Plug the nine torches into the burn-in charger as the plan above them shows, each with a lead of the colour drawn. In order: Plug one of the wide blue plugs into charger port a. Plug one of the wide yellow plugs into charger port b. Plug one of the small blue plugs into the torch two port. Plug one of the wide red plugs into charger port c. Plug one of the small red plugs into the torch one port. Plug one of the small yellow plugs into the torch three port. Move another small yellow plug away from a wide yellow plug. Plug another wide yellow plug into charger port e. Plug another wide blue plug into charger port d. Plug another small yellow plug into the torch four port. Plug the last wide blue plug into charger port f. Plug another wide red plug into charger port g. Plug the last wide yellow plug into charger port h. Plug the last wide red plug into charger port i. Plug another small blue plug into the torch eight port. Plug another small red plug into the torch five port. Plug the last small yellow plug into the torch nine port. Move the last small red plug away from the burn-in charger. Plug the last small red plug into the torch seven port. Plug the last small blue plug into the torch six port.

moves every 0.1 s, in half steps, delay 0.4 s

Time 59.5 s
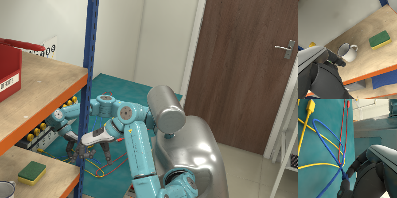C528 R461776611512583446597500523001t518535606i518558608m506545562e482738675 L481699511500600500600500507072t515512623i516395624m506456574e531704472

R488442493500562500500t503518489i504482488e525470545
R484446498500562500500t503520487i505481486e525472540
R480452503498562499500t502517490i503484489e528472539
R474456507499562497500e529468535
R470460510501562498500t502518488i504482488e528466528
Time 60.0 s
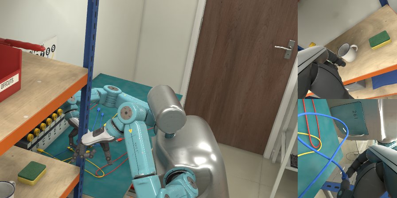C528 R459758606485583447596501474001t518535607i518558608m506545563e487730686 L481699511499600500600501507072t515512623i516395624m506456574e532704472

R467464513500564500500t502515491i503486491m500500499e528466526
R463470517500564500500t501511494i502489494e526466521
R459482522500562500500t501510495i502490494e522470515
R455494525500560500500e518472509
R456510530500560500500t501511494i502489494m500500501e518476509
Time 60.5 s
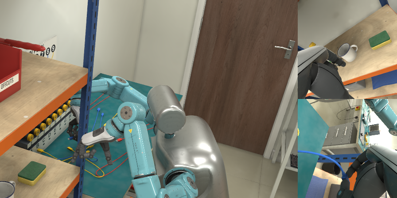C528 R451744608457584467562501422001t518535607i518558608m506545563e494722695 L481699511499600500600501507072t515512623i516395624m506456574e531704472

R457526532501560498500t501513493i502488492e514482508
R457542532501556498500t501515491i503486491e509486504
R460550531500550500500t502517490i504484489e504494501
R460552531500540500500t502518489i504482488
R455548532500528500500t503520487i505481486
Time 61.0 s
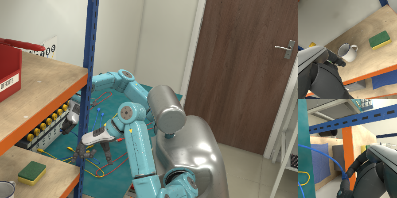C528 R441742615446584492516501401001t518535607i518558608m506545562e499714699 L481699511499600500600501507072t515512623i516395624m506456574e531704472

R452538528500516500500t502517490i504484489m500500499
R452530524t502513493i503487492
R460518519t501510495i502490494
R472510510
R485502505
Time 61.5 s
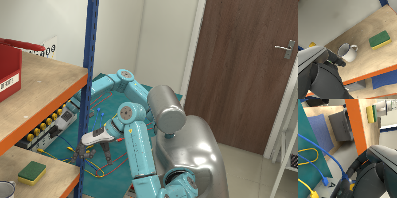C528 R428755625449585515474501404001t518535607i518558608m506545563e499714699 L481699511500600500600500507072t515512623i516395624m506456574e531704472

hold
R500500500m500500501
hold
hold
R494500504
